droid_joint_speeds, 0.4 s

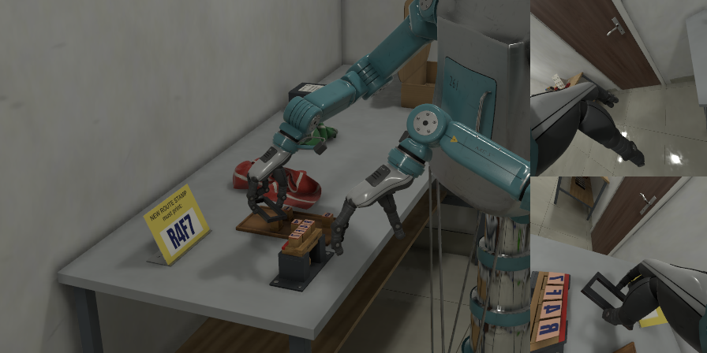R joints 22 45 -39 105 24 -60 38, 465 -260 140, 0 -1 -100, 99 10 0, 28, tips 15 17 124, 15 76 125, 6 45 63. L joints 33 50 -36 127 33 -88 50, 438 243 286, 0 0 -100, -100 0 0, 96, tips 15 12 123, 21 -106 124, 4 -106 125. Torso joints 441. Base. Camera 998 1490 984, -27 -88 -39, -95 31 -5

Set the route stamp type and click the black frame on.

[-0.16, -0.55, -0.04, 0.26, -0.96, -1.05, 1.09, 0.87, 0.000, 0.000, 0.000, 0.000, 0.000, 0.000, 0.000, 0.000, 0.000, 0.00, 0.00, 0.00, 0.00, 0.00, 0.00, 0.00, 0.00, 0.000, 0.000, 0.000, 0.000, 0.000, 0.000, 0.000, 0.000, 0.000, 0.000, 0.000, 0.000, 0.000]
